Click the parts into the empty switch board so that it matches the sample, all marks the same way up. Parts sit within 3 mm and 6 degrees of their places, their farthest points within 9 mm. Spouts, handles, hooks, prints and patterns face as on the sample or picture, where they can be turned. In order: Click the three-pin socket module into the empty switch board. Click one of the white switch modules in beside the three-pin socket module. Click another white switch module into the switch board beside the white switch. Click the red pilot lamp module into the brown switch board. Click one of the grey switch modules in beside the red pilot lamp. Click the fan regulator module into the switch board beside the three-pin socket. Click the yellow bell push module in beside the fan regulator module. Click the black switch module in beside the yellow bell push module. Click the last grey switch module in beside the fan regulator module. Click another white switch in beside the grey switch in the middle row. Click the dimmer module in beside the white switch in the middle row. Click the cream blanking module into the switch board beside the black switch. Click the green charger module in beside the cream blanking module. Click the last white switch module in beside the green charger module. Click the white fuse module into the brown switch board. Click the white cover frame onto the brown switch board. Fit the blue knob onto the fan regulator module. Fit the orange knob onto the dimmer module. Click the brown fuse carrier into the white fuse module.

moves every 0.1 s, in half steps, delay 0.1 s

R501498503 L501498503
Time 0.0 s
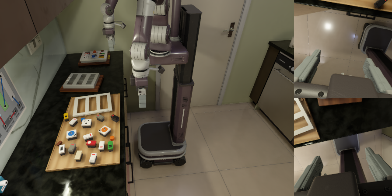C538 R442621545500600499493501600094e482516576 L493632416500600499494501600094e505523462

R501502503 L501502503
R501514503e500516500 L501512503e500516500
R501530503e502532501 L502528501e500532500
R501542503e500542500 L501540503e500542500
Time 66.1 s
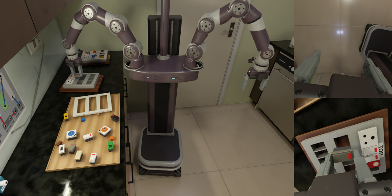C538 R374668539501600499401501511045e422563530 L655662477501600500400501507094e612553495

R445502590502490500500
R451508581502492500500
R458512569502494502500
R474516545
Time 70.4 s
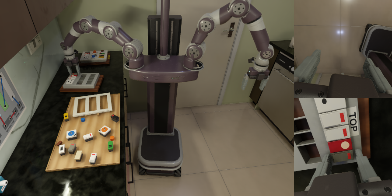C538 R358680565500600500400500502054e411583545 L655662477501600500400501507094e612553495

R505464485500500500506
R515468450500502500500
R523480413500506500500
R527490395500512500500
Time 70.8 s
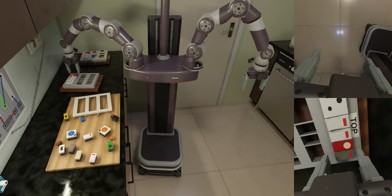C538 R360675560500600500400500503060e413578541 L655662477501600500400501507094e612553495

R530496392500518500500
R530498392500524500500
R529498394498528500500
R529498394498528500500
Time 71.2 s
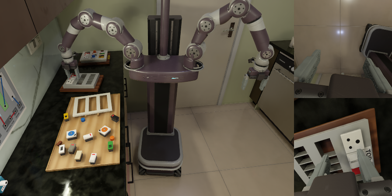C538 R366674537499600501401499516060e416570529 L655662477501600500400501507094e612553495

R530500392498530498500
R528500391500530498500
R527500393500530500500
R527500393498530502500
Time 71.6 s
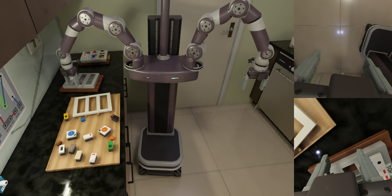C538 R372674514500600501407500537060e419566516 L655662477501600500400501507094e612553495

R529498394498530500500
R529498394498530500500
R528500393498532500500
R528500393498532500500
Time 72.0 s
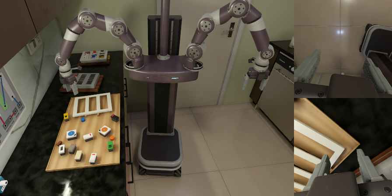C538 R378674491500600501418499557060e423565503 L655662477501600500400501507094e612553495

R527500393498530500500
R528500393498530500500
R527500393498530500500
R527500393500530500500
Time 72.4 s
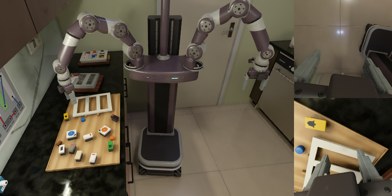C538 R384674467500600501433500574060e426567491 L655662476501600500400501507094e612553495

R526500393500530500500
R528500391498530502500
R528500393498530502500
R527498393498528500500
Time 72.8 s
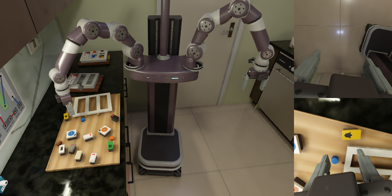C538 R391674444500600501452499588060e430571478 L655662476501600500400501507094e612553495

R527500395498522500500
R523504403498516502500
R520510416498512502500
R514514446498508500500
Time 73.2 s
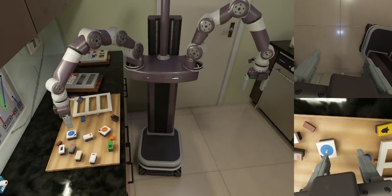C538 R397674419500600501468499595060e434581463 L655662476501600500400501507094e612553495

R506516473
R502510490
R500504498
hold
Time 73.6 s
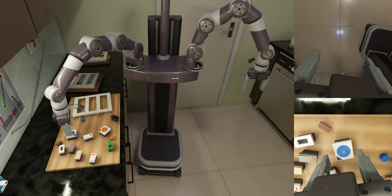C538 R399677414500600501471499596060e434585461 L655662476501600500400501507094e612553495

hold
hold
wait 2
R499498504
R499498506
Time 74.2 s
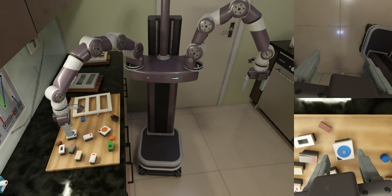C538 R399677413500600500470500596060e434585461 L655662476501600500400501507094e612553495

hold
hold
hold
R502510502
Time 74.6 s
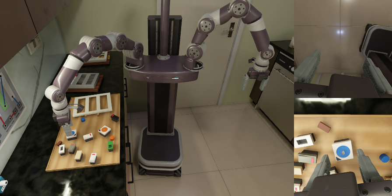C538 R398677414500600500470500596060e434585461 L655662476501600500400501507094e612553495

R501524504
R499530504
R500528502
R500516502
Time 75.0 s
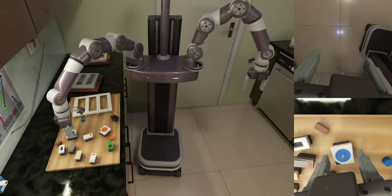C538 R398683414500600501470500596060e433589460 L655662476501600500400501507094e612553495

R500506502498500500460
R500500502498500500460
R502498502500500500460
R502498502500500500490
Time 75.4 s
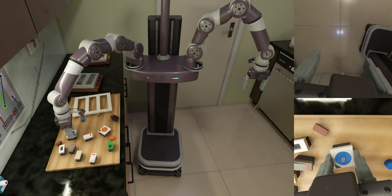C538 R398684414500600500470500596045e433589460 L655662476501600500400501507094e612553495

R500494500500500502490
R500478502500500500490
R499456504500500500500
R497432516500502500500
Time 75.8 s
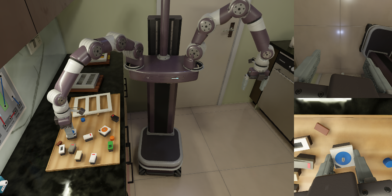C538 R399681414500600500470500596045e433588461 L655662476501600500400501507094e612553495

R495422532500506500500
R490440563500514500500
R484468593500524498500
R480488608500536498500
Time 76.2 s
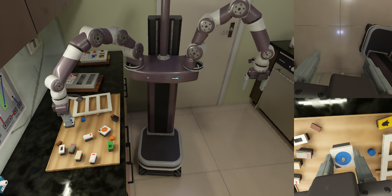C538 R396668427500600499481501598045e434572471 L655662476501600500400501507094e612553495

R479496612502548500500
R479500612502554500500
R481500613502556498500
R482498611502556498500
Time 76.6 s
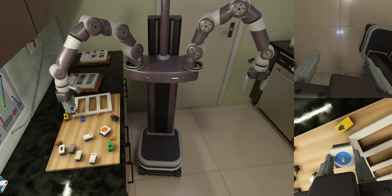C538 R391668451500600499519501598045e432565483 L655662476501600500400501507094e612553495

R480498610502556500500e486474554 Le500502500
R479500612502558500500e486478554
R479500612502558500500e488486557
R482500611502556500500e490490557
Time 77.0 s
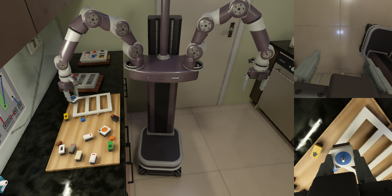C538 R387668475500600499558501581045e429560496 L655662476501600500400501507094e612553495

R482500611502556500500e490492557
R480500610502558500500e488494557
R480500610502558500500e488498557
R478500610502558500500e488500557
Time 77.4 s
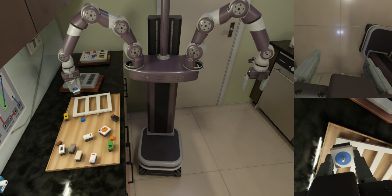C538 R383668495500600499584500555045e428559505 L655662477501600500400501507094e612553495

R480500610502556500500e488504557
R480500610502554500500e490506557
R480500608502550500500e488510557
R480504600502540500500e486514552
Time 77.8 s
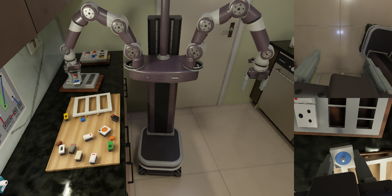C538 R379668519500600499599500516045e425559518 L655662477501600500400501507094e612553495

R483510586502528500500e486518546
R490516557502516500500e487518532
R494518529e488514516
R498512510e492510507
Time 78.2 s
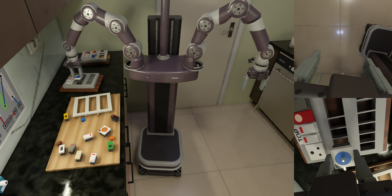C538 R375670535500600499600500499045e423562527 L655662477501600500400501507094e612553495

R500504502e497504503
Re500502502
hold
hold
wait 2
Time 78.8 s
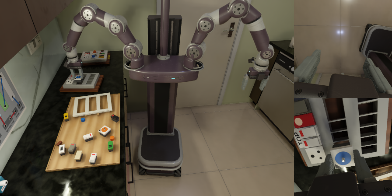C538 R375672536500600500600500499045e422564528 L655662477501600500400501507094e612553495

hold
R501498496
hold
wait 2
R500506500500502500500
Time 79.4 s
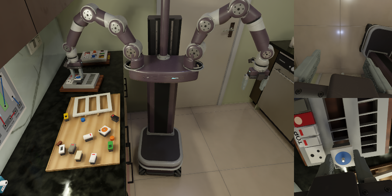C538 R375672535500600500600500499045e422564528 L655662477501600500400501507094e612553495

R498512500
R498516498
R500516498
R502514500
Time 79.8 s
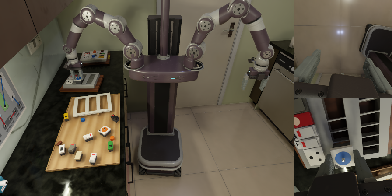C538 R375675535500600500600500498045e420566528 L655662477501600500400501507094e612553495

R502510500
R500506500
hold
hold
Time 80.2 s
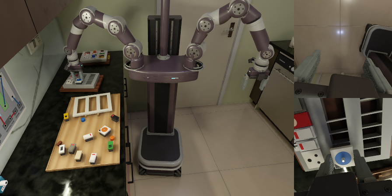C538 R375677535500600500600500498045e419567528 L655662477501600500400501507094e612553495

hold
R502508498
R502518498
R500524500
R500526500
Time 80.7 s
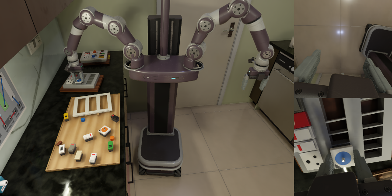C538 R375680535500600500600500498045e418569529 L655662477501600500400501507094e612553495

R500522498
R500528498
R500530498
R500526498
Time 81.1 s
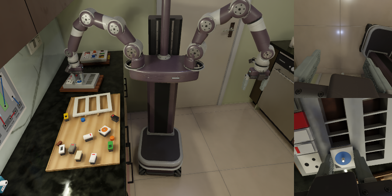C538 R375681535499600500600501498045e417570529 L656662477500600500400500507094e612553495

R500514498
R500500498
R500498498
R500496498
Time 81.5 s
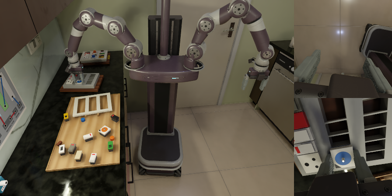C538 R375681535499600500600501498045e418569529 L655662477501600500400501507094e612553495

hold
hold
R500496498500500498510
R500496498500500498509
hold
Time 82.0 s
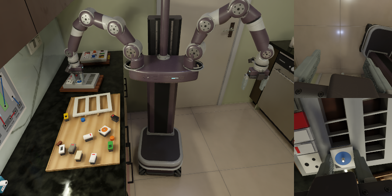C538 R375681535499600500600501498046e418569529 L655662477501600500400501507094e612553495

hold
R502498500
R502482498
R502468490500498500506
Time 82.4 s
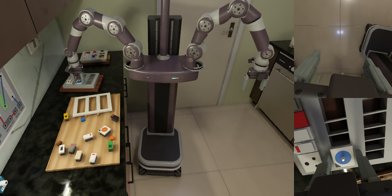C538 R375680535500600500600500498054e418569529 L655662477501600500400501507094e612553495

R503470458500488500500
R503478423500476500500
R503488402500456500500
R504496398500438500500
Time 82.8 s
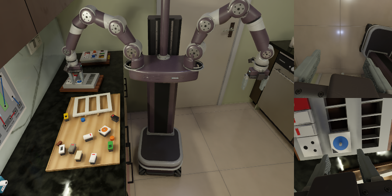C538 R375674526500600500600500507060e420565523 L655662477501600500400501507094e612553495

R506500399498428500500
R506500399498424498500
R506498399498424500500
R506500399498422500500
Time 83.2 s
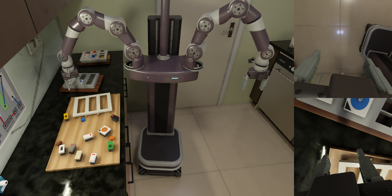C538 R376674504500600500584500555060e421564511 L655662477501600500400501507094e612553495

R504500398498422500500
R504500397498422500500
R504500398498422500500
R504500398498422500500
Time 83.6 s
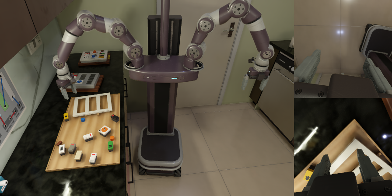C538 R378674482500600500540500592060e422566498 L655662477501600500400501507094e612553495

R504500398498424500500
R505500401498428500500
R503506411498440500500
R504512427498454500500
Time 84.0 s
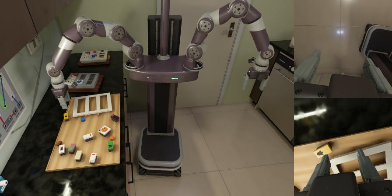C538 R379674460500600500484500599060e423571487 L655662476501600500400501507094e612553495

R502514453498474500500
R501514478498490500500
R499510494
R500504498
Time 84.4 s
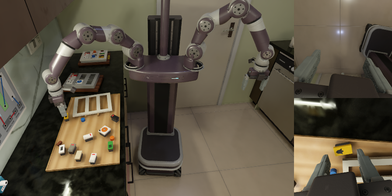C538 R379677449501600500463500593060e423577480 L655662476501600500400501507094e612553495

R502500500500500502500
hold
hold
hold
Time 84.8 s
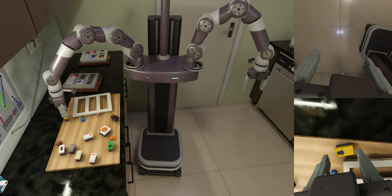C538 R379678448500600500463500593060e423577480 L655662476501600500400501507094e612553495

hold
R500498502
R499498504
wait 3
R500510502
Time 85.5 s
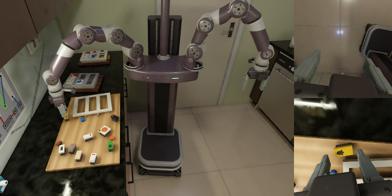C538 R379678449500600500463500593060e423577480 L655662476501600500400501507094e612553495

R499522504
R501528504
R502528502
R502518502
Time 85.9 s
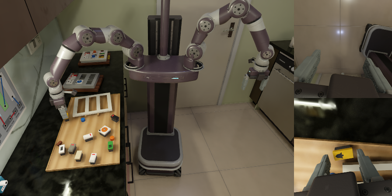C538 R379682449500600500463500593060e422579479 L655662476501600500400501507094e612553495

R502506502500500500460
R502500502500500500460
R500500502500500500460
hold
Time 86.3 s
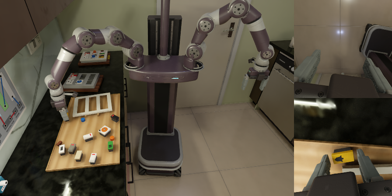C538 R379684449500600500463500593060e421581479 L655662476501600500400501507094e612553495

R500498500
R502498500500500500460
R502494502500500500490
R500478502500500500490
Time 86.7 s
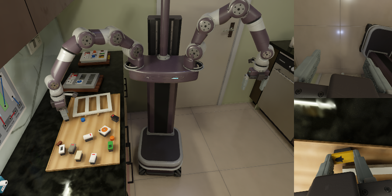C538 R379684449500600500463500593045e421581479 L655662476501600500400501507094e612553495

R500458502500502500490
R504436511500504500500
R506422528500508500500
R509440559500526500500
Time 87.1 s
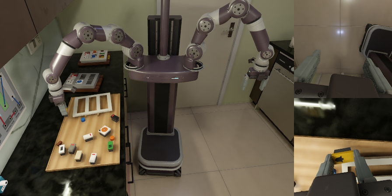C538 R379672452499600500466500594044e424572483 L655662476501600500400501507094e612553495

R515466591500546498500
R518486606500564498500
R517496608500576498500
R517498608502582500500
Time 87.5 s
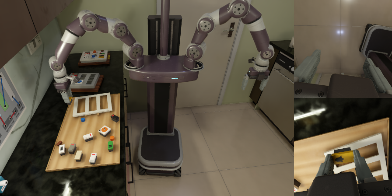C538 R382668470500600499502501600044e427564492 L655662477501600500400501507094e612553495

R519498609502582500500
R520500607502582498500
R518500606502582498500
R517500608502582500500
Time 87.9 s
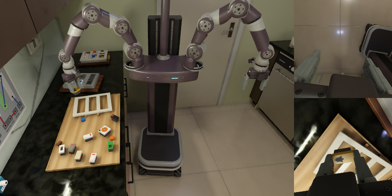C538 R386668493500600499560500580044e429558504 L655662477501600500400501507094e612553495

R517498608502582500500
R517500608502582498500
R518500606502580498500
R516506596502568500500
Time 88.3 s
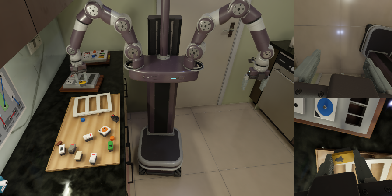C538 R390668519500600499597500524044e432555519 L655662477501600500400501507094e612553495

R513512581502552500500
R509516553502532500500
R504516528502514500500
R502512511
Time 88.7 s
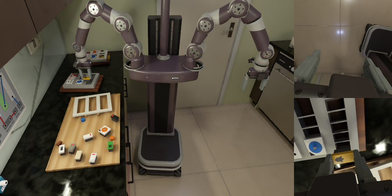C538 R392670531500600499600500498044e431556526 L655662477501600500400501507094e612553495

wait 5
R500500498
hold
hold
hold
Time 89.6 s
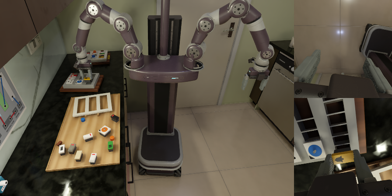C538 R392672532500600500600500498044e431557526 L655662477501600500400501507094e612553495

R500510500
R500520500
R500522500
R500518500
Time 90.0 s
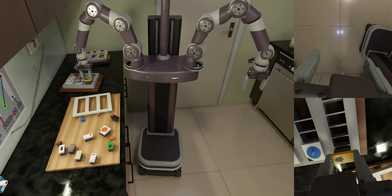C538 R392675532500600500600500498044e429559526 L655662477501600500400501507094e612553495

R500510500
hold
hold
R500508500
